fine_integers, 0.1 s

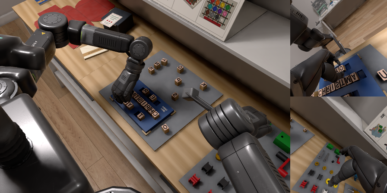R 434 -211 1032, 0 0 -100, 100 0 0, 96, tips 15 -12 123, 21 106 124, 4 106 125, -13 107 122, -28 104 102. L 363 219 841, 2 0 -100, 100 4 2, 15, tips 15 -26 124, 16 -68 126, 7 -44 67, -10 -42 59, -22 -41 53. Base. Camera 115 -338 1612, 32 52 -79, 77 -63 -11
43419,-21070,103183,-22204,-22204,42,9600,1496,-1204,12306,2111,10564,12424,395,10632,12533,-1254,10668,12163,-2814,10435,10223,36278,21902,84121,21632,22610,142,1520,1494,-2572,12395,1558,-6756,12584,686,-4429,6734,-1007,-4160,5895,-2171,-4058,5335,0,0,0

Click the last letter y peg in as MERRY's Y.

43404,-21080,103166,-22200,-22196,36,9600,1492,-1200,12307,2113,10562,12425,393,10631,12533,-1256,10666,12164,-2815,10434,10224,38274,22344,85096,19865,24135,36,1508,1496,-2612,12395,1558,-6702,12585,629,-4329,7220,-1013,-4056,6379,-2068,-3958,5738,4,2,0
